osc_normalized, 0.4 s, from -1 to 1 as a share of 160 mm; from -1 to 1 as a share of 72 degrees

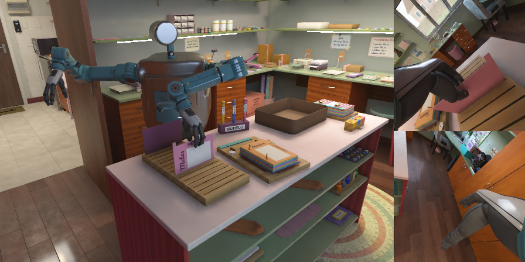R 432 -477 1049, 0 0 -100, 100 0 0, 96, tips 15 -12 123, 21 106 124, 4 106 125. L 608 209 936, 8 10 -99, -65 -75 -12, 17, tips 16 -30 124, 22 -62 126, 4 -62 125. Base. Camera 1562 395 1385, -91 -17 -38, -17 99 -3

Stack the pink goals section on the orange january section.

[0.000, 0.000, 0.000, 0.000, 0.000, 0.000, -1.00, 0.000, 0.000, 0.000, 0.000, 0.000, 0.000, 0.000, 0.000, 0.000, 0.000, 0.000, 0.000, 0.000, 0.000, 0.000, 0.96, 0.000, -0.022, 0.000, 0.000, 0.030, -0.005, 0.000, 0.023, 0.000, 0.000, 0.000, 0.000]
